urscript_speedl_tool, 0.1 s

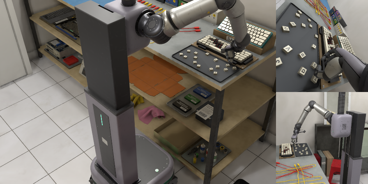R 418 940 1403, 0 100 0, -8 0 100, 10, tips 14 23 91, 14 56 92, 5 36 62, -8 34 56. Base. Camera 976, -3 62 78, 100 4 0

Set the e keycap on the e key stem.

speedl(in_tool([-0.002, 0.000, 0.064, 0.00, 0.00, 0.00]), a=5)
rq_move(222)
set_thumb([0.000, 0.000, 0.000])
set_index([0.000, 0.000, 0.000])
set_middle([0.000, 0.000, 0.000])
set_ring([0.000, 0.000, 0.000])
set_base([0.000, 0.000, 0.00])
